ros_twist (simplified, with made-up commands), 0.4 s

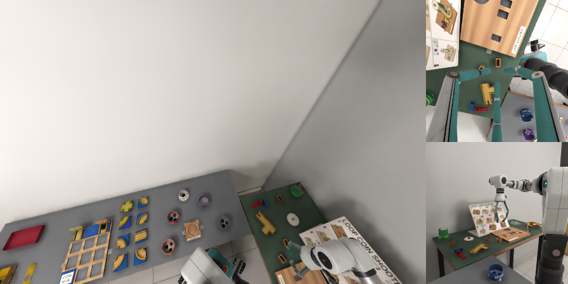R 332 -255 173, 0 1 -100, -67 74 1, 36, tips 0 -24 199, 21 12 199, -21 12 199. Base. Head 40 50. Camera 69 39 1070, 50 41 -76, 64 -77 -1

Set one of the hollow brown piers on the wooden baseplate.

twist: {linear: {x: 0.000, y: 0.004, z: -0.030}, angular: {x: 0.00, y: 0.00, z: 0.00}}
gripper: {position: 0.036}
thumb: {thumb_x: 0.000, thumb_y: 0.000, thumb_z: 0.000}
index: {index_x: 0.000, index_y: 0.000, index_z: 0.000}
middle: {middle_x: 0.000, middle_y: 0.000, middle_z: 0.000}
cmd_vel: {linear: {x: 0.000, y: 0.000}, angular: {z: 0.000}}
head: {pan: 0.00, tilt: 0.00}
